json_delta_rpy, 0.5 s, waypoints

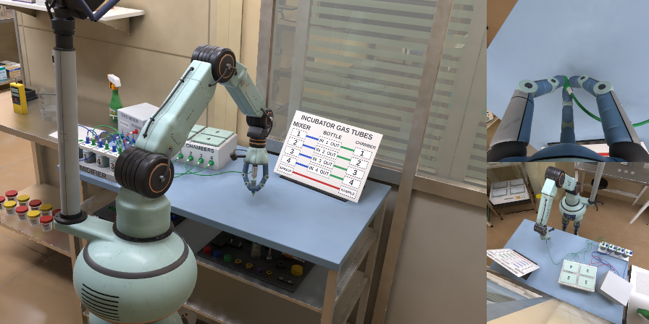R 468 -129 68, -22 -6 -97, 93 30 -23, 8, tips 0 -14 145, 9 5 145, -10 5 146. Base. Camera -1013 -704 897, 84 35 -42, 41 -91 5

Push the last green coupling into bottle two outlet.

{"arm": {"position": {"x": 1.1, "y": 101.7, "z": 79.8}, "rotation": {"roll": 4.4, "pitch": -5.7, "yaw": 5.9}, "grip": 0.00, "thumb": {"thumb_x": 0.0, "thumb_y": 15.1, "thumb_z": -8.0}, "index": {"index_x": -23.3, "index_y": -9.9, "index_z": -16.0}, "middle": {"middle_x": 24.0, "middle_y": -12.0, "middle_z": -17.0}}}
